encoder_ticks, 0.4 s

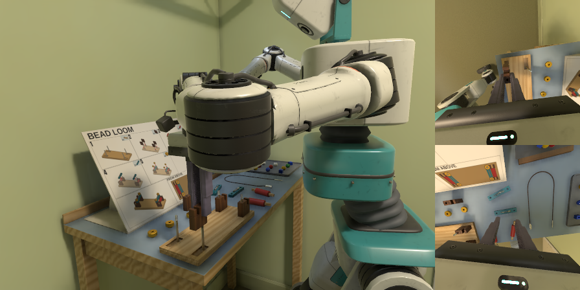R joints 125 44 -125 127 -75 68 106, 350 -180 122, 0 0 -100, -55 -84 0, 43. L joints 77 57 -73 127 88 -99 -38, 356 225 111, 0 1 -100, 96 -29 0, 15. Torso joints 336. Base. Camera 165 774 358, 26 -95 -18, -97 -26 -4
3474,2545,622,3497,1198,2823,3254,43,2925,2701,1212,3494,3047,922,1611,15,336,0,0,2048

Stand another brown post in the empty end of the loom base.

3474,2545,622,3497,1198,2823,3254,43,2884,2700,1187,3493,2994,956,1608,1,336,0,0,2048
